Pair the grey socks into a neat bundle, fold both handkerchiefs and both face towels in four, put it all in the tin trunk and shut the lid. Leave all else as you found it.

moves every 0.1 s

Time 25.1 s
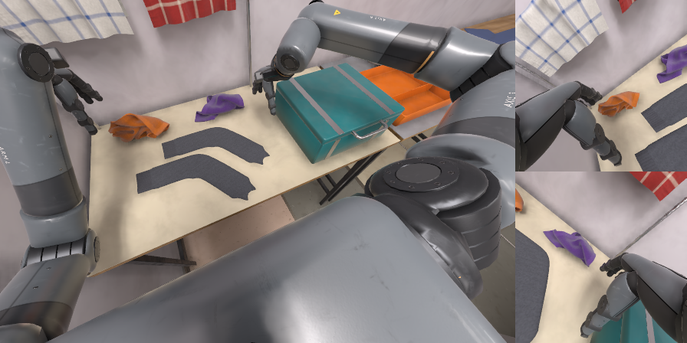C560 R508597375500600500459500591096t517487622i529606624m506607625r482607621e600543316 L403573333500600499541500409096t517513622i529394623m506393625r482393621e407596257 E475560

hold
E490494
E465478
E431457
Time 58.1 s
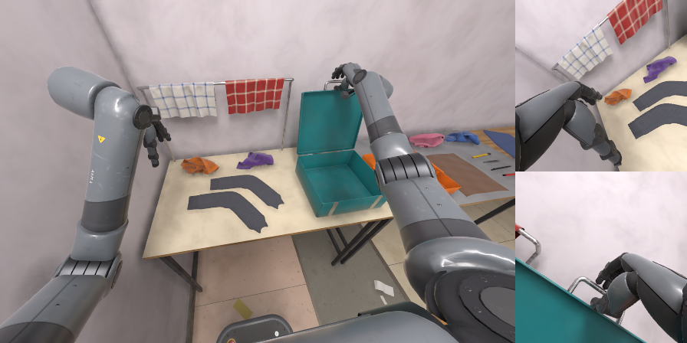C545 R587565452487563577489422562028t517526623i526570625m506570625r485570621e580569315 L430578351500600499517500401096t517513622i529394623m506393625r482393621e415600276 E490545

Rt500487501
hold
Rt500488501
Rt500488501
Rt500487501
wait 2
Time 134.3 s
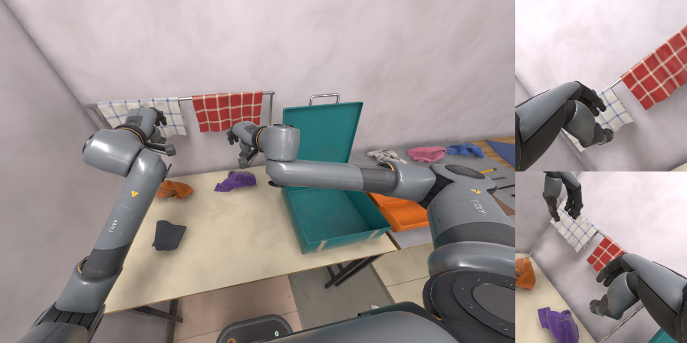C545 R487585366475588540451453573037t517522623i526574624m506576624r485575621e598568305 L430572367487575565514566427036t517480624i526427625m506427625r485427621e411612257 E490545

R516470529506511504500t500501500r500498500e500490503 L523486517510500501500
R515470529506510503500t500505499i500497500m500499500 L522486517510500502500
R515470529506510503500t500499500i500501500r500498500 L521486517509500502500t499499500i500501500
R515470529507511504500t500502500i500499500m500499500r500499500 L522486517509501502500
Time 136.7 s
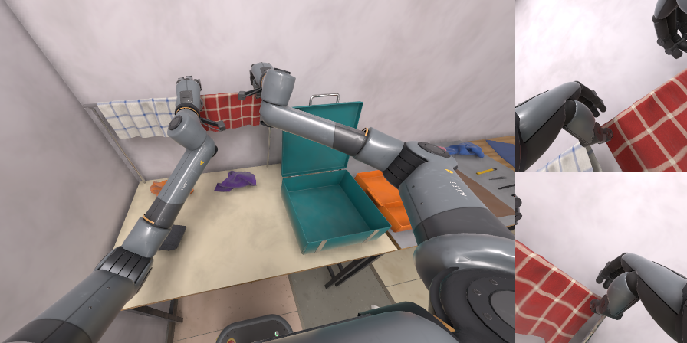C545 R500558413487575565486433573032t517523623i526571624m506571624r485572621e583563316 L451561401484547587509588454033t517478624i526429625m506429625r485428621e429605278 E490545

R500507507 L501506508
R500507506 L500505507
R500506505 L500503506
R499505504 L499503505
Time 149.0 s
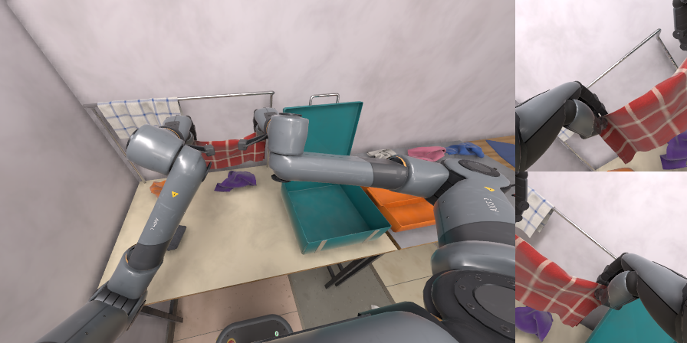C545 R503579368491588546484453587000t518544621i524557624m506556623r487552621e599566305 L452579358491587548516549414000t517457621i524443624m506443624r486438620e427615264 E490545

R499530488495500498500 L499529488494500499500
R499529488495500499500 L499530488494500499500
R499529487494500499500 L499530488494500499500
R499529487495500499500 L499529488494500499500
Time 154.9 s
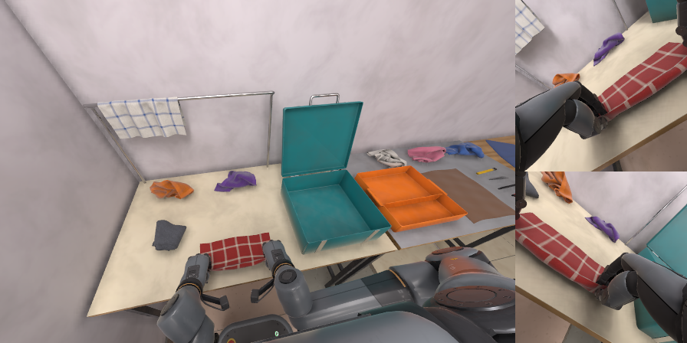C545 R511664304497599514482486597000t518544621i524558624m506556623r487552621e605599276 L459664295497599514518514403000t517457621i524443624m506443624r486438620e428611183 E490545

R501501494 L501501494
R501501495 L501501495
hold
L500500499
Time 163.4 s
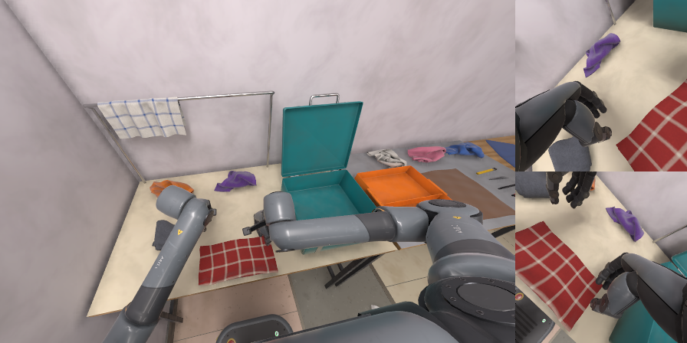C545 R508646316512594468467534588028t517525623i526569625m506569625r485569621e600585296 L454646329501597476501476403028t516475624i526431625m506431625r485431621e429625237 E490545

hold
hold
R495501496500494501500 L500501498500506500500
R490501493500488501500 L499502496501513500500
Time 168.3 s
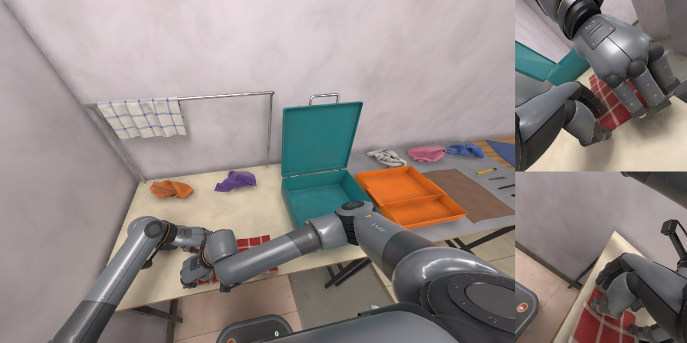C545 R455665288502600500402502482028t517525623i526569625m506569625r485569621e564599305 L450666312512599502402512482028t516475624i526431625m506431625r485431621e407616223 E490545

R501506500 L499505499
R500504500 L500504500
R500504500 L500504500
hold
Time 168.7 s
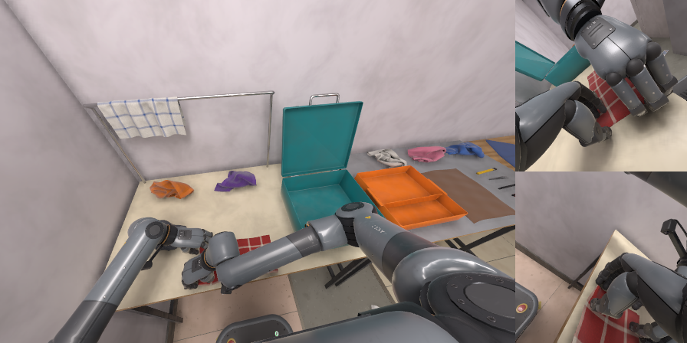C545 R455668288502600500402502482028t517525623i526569625m506569625r485569621e564600304 L450667312512599502402512482028t517475623i526431625m506431625r485431621e407616223 E490545

hold
hold
R500501501500500501500 L501503500499500503500t501501500
R501501501500500503500t500501500i500498500m500498500r500498500 L502503500498500505500t501500500i500502499m500501499r500502500
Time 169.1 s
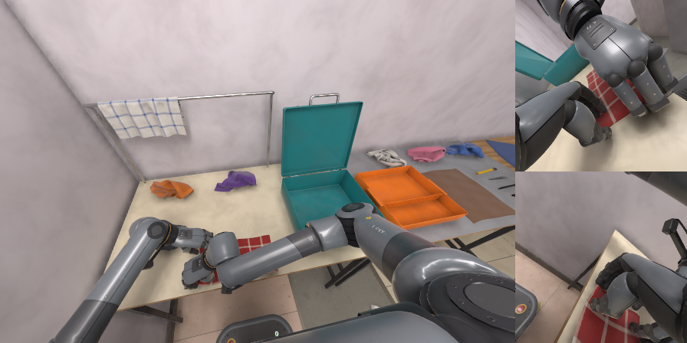C545 R455668288500600500402500482028t517525623i526569625m506569625r485569621e564600304 L450667312509600502402509482028t516475623i526431625m506431625r485431621e407616224 E490545

Rt500503500m500499500r501494500 L502502500499500504500t501496499i500504499m500502499
Rt500508499i500496499m500498499 Lt501492499i500505499m500503499r500503500
R501502500t501512498i500494499m500497499r500496500 L501501500t501488498i499506499m500504499
R502502500t501512497i500494498m500496499r500498500 L501501500t501493499i500503500m500502500r500503500
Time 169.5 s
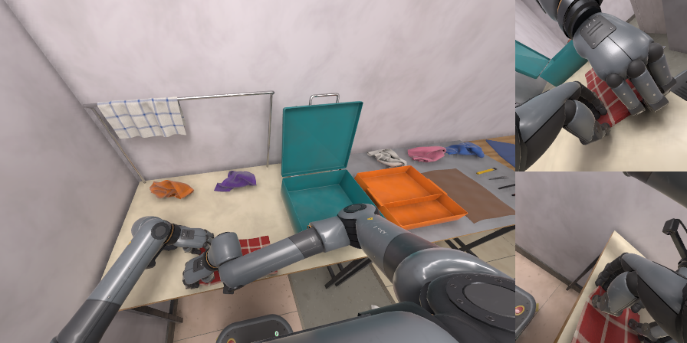C545 R455668288499600500402499482018t517531623i525565624m506567624r486563621e566600303 L450668312506600501402506482017t517468622i525436624m506434624r486433621e407616224 E490545

Ri500495499r500498500 L502500501t500493498i500504499m500503499r501506500
R502500501t500505499i500496500m500497500r500497500 L502500501t500494499i500504499m500503500
R502500501i500497500 Lt500495499i500504499r500504500
Rt500503500m500497500r500498500 L501500500t500497499m500502500r500503500
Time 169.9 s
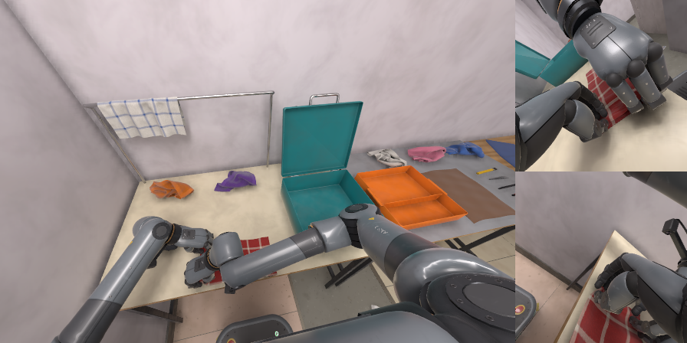C545 R456668288499600500402499482005t517540621i525559623m506562624r486560621e566600303 L451668312506600501402506482004t518460621i525441623m506438624r486440621e407617224 E490545

R501500500t500503499i500497499m500497499r500497500 L502500500t500497500i500503500m500503500r500503500
R502500500t500503499 Lt500498500
Ri500497500m500497500r500498500 Lt500498500i500502500m500502500r500502500
R501500500m500498500 L502500500t500497499i500503499m500503499r500503500
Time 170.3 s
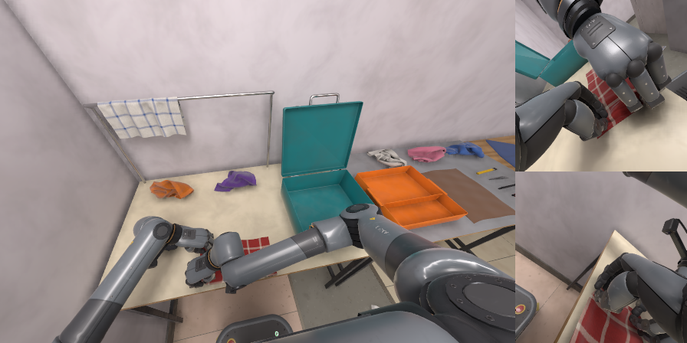C545 R456668288499600500402499482000t517542620i524557623m506560623r486558621e567600303 L451668312506600501402506482000t518458621i524444623m506440623r486443621e408617224 E490545

R501500500t501502500r500499500 L502500500
R502500500t501503500m500498500r500498500 L502500501m500502500
Ri500498499
R501500500t500504499i500497499m500497500r500498500 L502500500t500497499i500503500
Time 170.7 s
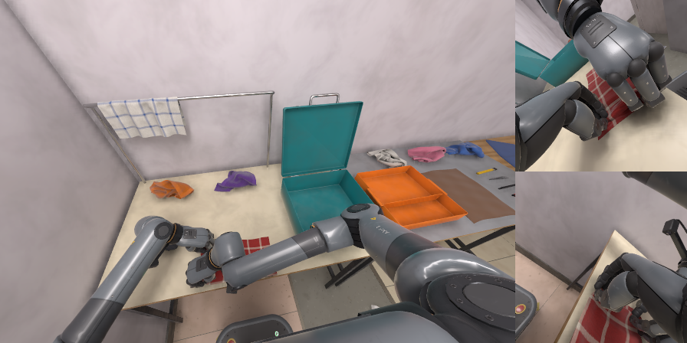C545 R457668288499600500402499482000t518542621i524556623m506559624r487556621e568600303 L452668312506600501402506482000t517458621i524444623m506442624r487445621e408617225 E490545

Ri500496499r500498500 Lr500501500
R501501500m500497499 Lt501496499m500501499
Rt501504499 Li500503499m500502499r500501500
Rt501505499r500499500 Lr500501500
Ri500496499 Li500504499m500502500
Lt501495499
Rt501505498m500497499r500499500 Lr500501500
Lm500502499
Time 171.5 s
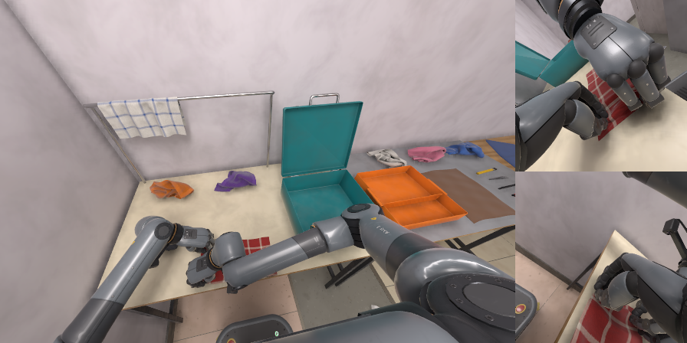C545 R457668288499600500402499482000t517543621i524555623m506557623r487553621e568600303 L453668312506600501402506482000t518458621i524445624m506443624r487447621e408617225 E490545

Lt501494498i500505498m500503499r500501500
Ri500496499 Lr500501500
hold
Rm500498500
hold
Rr500499500
Rt501505499i500497499 L500501500499500502500t501495498
L501500500499500505500i500504499e503501503
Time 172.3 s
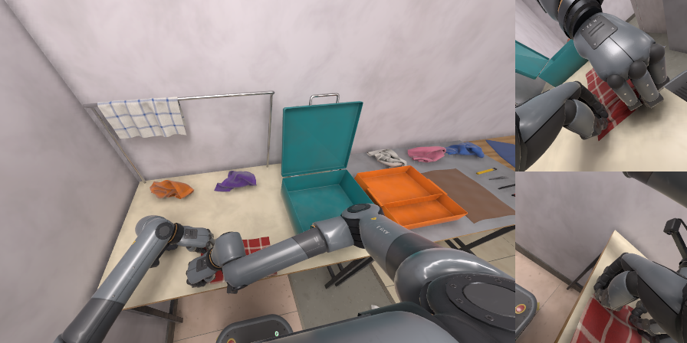C545 R457668288499600500402499482000t517544621i524554623m506556624r487552621e568600303 L453668312505600501402505482000t517458621i524445624m506444624r487448621e408617225 E490545

Ri500497499m500497500 L501499501499500507500t500496499m500502500
Rt501505498i500496499m500497499r500499500 L502499501499500508500t500500501i500501500m500501500r500498500
L502499501498500508500t500506502i500497501m500498501r499494500
Rt501506498m500497499 L502499501498500508500t500508502i500495501m500497501r499493500
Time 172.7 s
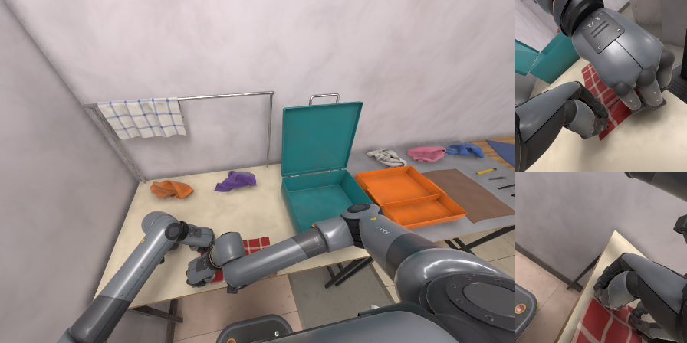C545 R457668288499600500402499482000t517544621i524553624m506556624r487551621e568600303 L453667312493600498402492482000t517461623i524444624m506443624r487444621e408617227 E490545

L501499500499500506500t499510502i501494501m500495501r499493500
L501499500500500503500t499506500
L501499500500500501500i500498500m500498500
Rm500496499r500499500
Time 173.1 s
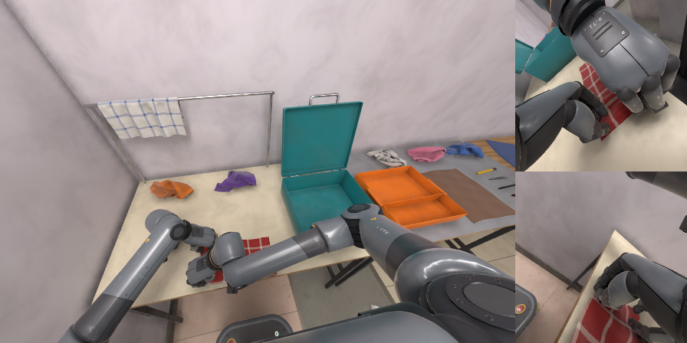C545 R457668288499600500402499482000t517544621i524553624m506556624r487551621e568600303 L453667312488599498402488482012t517468623i525439625m506439625r486439621e408617229 E490545

Lt500502501i500498500m500498500r500498500
Lt500502501
Lt500503500i500496500m500496500r500497500
hold
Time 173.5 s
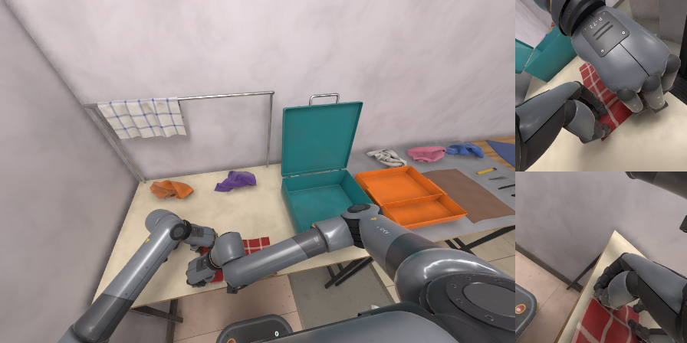C545 R457668288499600500402499482000t517544622i524553624m506555624r487550621e568600303 L453667312488599498402488482018t516470624i525436625m506436625r486436621e408617229 E490545

hold
Lr500499500
Lt500502500i500498500m500498500r500497500
hold
hold
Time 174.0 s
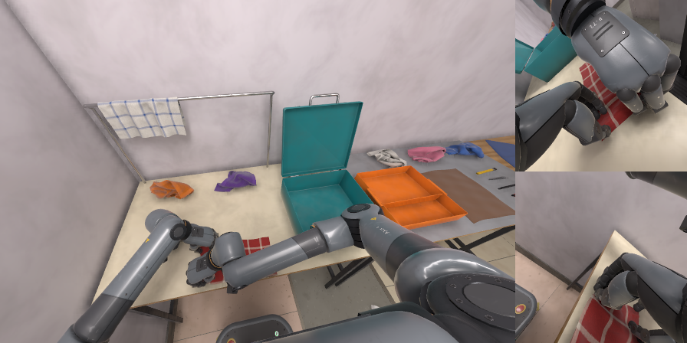C545 R457668288499600500402499482000t517544622i524553624m506555624r487550621e568600303 L453667312488599498402488482022t516472623i525434625m506434625r486434621e408617229 E490545

hold
Lt500503500i500498500m500498500r500498500
hold
Li500498500
Lm500499500
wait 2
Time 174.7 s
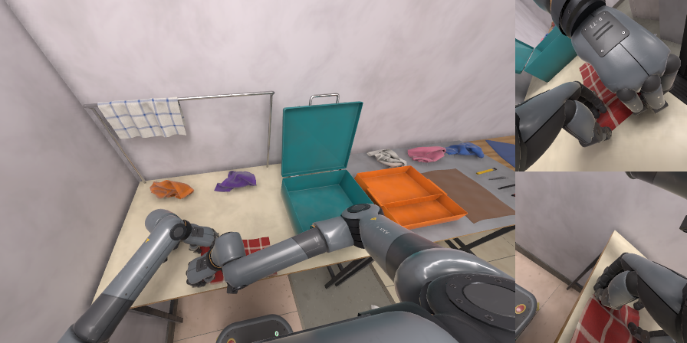C545 R457668288499600500402499482000t517544622i524553624m506555624r487550621e568600303 L453667312488599498402488482028t516475623i526431625m506431625r485431621e408617229 E490545

L499500500501500497500
L499501500501500494500
L499502500501500492500
L499502500502499492500
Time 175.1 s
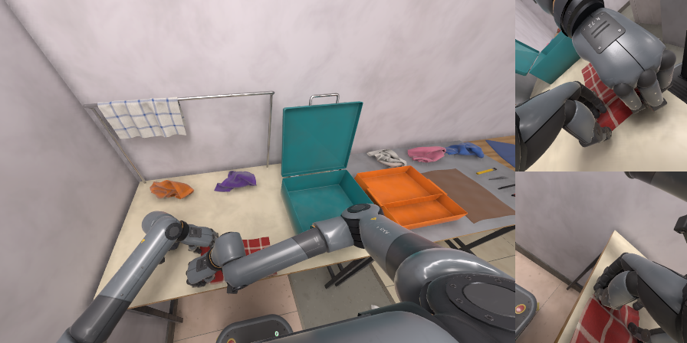C545 R457668288499600500402499482000t517544622i524553624m506555624r487550621e568600303 L453668313496600499402495482028t516475623i526431625m506431625r485431621e408617227 E490545

Ri500496499 L500502500502499493500
L500501500501500493500
Ri500496498 L500501500
Rt501507498 Lt501500500
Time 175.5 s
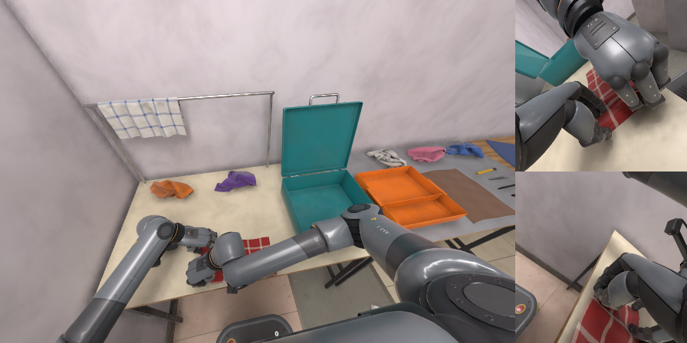C545 R457668288499600501402499482000t517544622i524553624m506555624r487550621e568600303 L453668313505600501402505481028t516476623i526431625m506431625r485431621e409617225 E490545

Ri500496498
Lt501498500i500501500m500501500r500505500
Lt501494499i500504499m500502499r501507500
Rt501507497 L501502500t501490498i500506499m500503499
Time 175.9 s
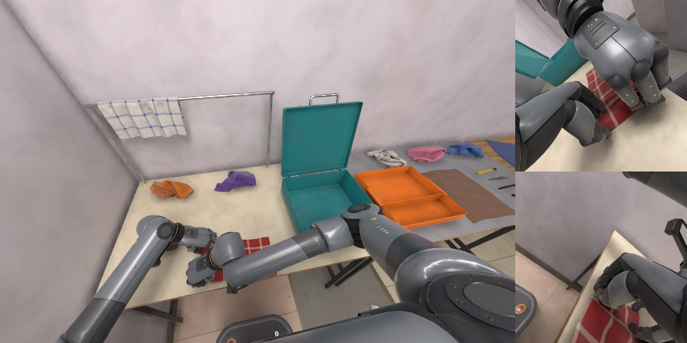C545 R457668288499600501402499482000t517544622i524553623m506555624r487550621e568600303 L453668313505600501402505481026t517474623i525432624m506432625r486435621e408617225 E490545

Lt501490498i500505499m500503499
L501501500t501491498i500504499m500503499
L501500500t500493498i500504499m500503499r500501500
Lt500495499m500503500r500502500
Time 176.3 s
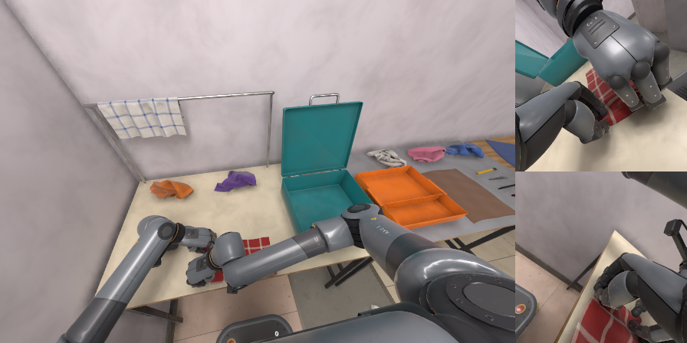C545 R457668288499600500402499482000t517544622i524553623m506555624r487550621e568600303 L453668313505600501402505481008t518462620i525439623m506436623r486438621e409617225 E490545

L501500500i500503500
Lt500498500m500502500r500502500
L501500500t500498500i500502500m500502500r500502500
L501500501t500497500i500503500m500503500r500503500
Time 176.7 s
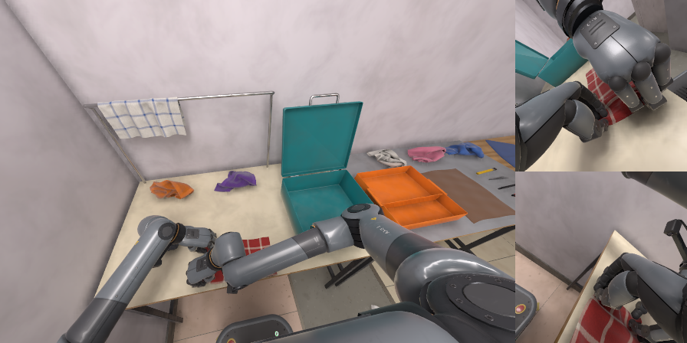C545 R457668288499600500402499482000t517544622i524553623m506555624r487550621e568600303 L454668313505600501402505481003t518460620i525442623m506439623r486441621e409617225 E490545

hold
L501500500t500497499i500503499m500503499r500502500
Lt500496499i500503499r500503500
Lm500502500
hold
L501500501m500502500
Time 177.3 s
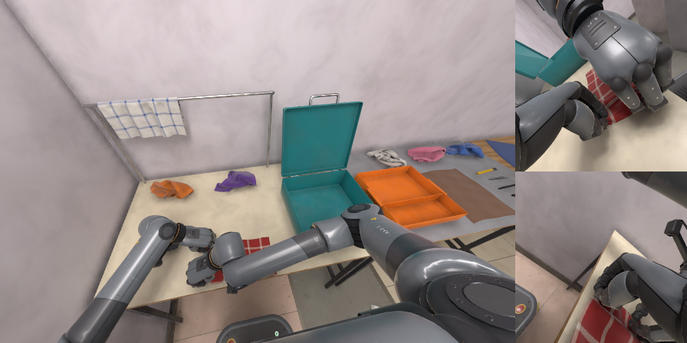C545 R457668288499600501402499482000t517544622i524553623m506555624r487550621e568600303 L454668313505600501402505481000t518458621i524444623m506442623r487445621e409617225 E490545

Lt500496499i500503499r500501500
L501501501
L501501500i500504499
Lm500502500
